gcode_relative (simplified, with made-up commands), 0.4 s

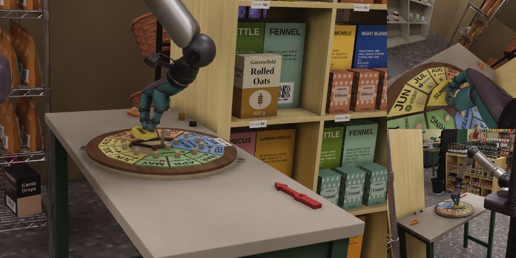R 487 29 80, -16 0 -99, -22 98 4, 5, tips 15 35 124, 23 53 125, 6 56 125, -10 42 56, -22 42 51. Base. Camera 0 -1224 437, 42 87 -26, 90 -42 5

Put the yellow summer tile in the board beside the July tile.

G91 G1 X-0.1 Y-0.6 Z-16.8 A-0.1 B0.1 C0.2 S0.0
